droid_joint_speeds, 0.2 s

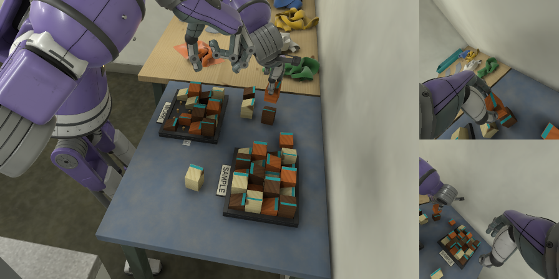R joints 152 86 -97 132 -87 93 -134, 335 -300 410, 1 0 -100, 100 0 1, 51, tips 15 14 124, 24 80 126, 6 80 125, -10 40 66. L joints 104 -2 -109 68 -109 98 -45, 527 -3 137, 1 -1 -100, -44 -90 0, 33, tips 15 -22 124, 24 -70 126, 6 -70 125, -10 -43 56. Torso joints 514. Base. Camera 298 -804 730, 3 70 -71, 100 -5 -1

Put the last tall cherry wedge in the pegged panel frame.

[-0.03, 0.01, -0.02, 0.01, -0.02, -0.02, 0.00, 0.47, 0.000, 0.000, 0.000, 0.000, 0.000, 0.000, 0.000, 0.000, 0.000, 0.000, 0.000, 0.000, -0.53, -0.08, 0.79, -0.46, -0.12, 0.95, 1.00, 0.82, 0.004, -0.014, -0.005, 0.000, 0.000, 0.000, 0.000, 0.000, 0.000, 0.000, 0.000, 0.000, 0.007, 0.000, 0.000, 0.00]
